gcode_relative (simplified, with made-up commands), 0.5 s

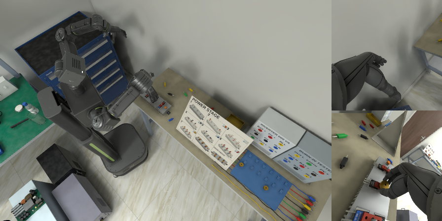R 446 -96 71, 1 0 -100, 5 -100 0, 18, tips 11 24 104, 18 55 105, 3 54 105, -10 50 102, -23 52 92. L 448 331 312, 0 0 -100, -100 0 0, 81, tips 13 10 103, 18 -89 104, 3 -90 105, -11 -90 102, -24 -88 86. Base. Camera 174 -779 1211, 21 42 -88, 83 -56 -7

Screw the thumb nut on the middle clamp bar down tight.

T1 G91 G1 X1.1 Y-0.5 Z0.0 A0.0 B0.0 C-0.6 S23.8
T1 M100 (thumb) -4.9 -20.2 5.2
T1 M100 (index) 1.0 12.7 3.2
T1 M100 (middle) -0.5 6.0 1.1
T1 M100 (ring) 0.0 2.3 0.0
T1 M100 (little) -0.1 2.4 0.0
